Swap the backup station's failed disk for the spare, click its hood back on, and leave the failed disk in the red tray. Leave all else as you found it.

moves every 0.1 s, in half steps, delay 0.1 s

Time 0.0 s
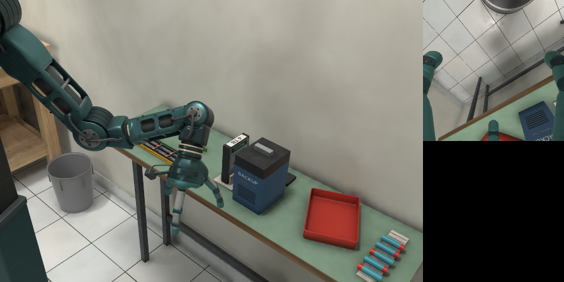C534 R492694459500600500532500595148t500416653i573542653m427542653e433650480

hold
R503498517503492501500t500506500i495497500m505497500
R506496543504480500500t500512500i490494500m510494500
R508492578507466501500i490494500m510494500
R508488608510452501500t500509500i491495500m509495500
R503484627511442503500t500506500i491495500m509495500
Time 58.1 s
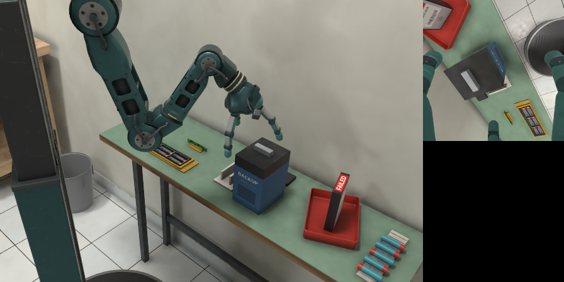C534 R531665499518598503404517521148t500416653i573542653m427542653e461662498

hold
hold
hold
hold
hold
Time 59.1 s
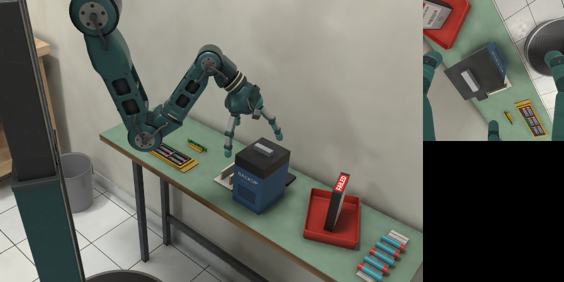C534 R531665499518598503404517521148t500416653i573542653m427542653e461662498

done
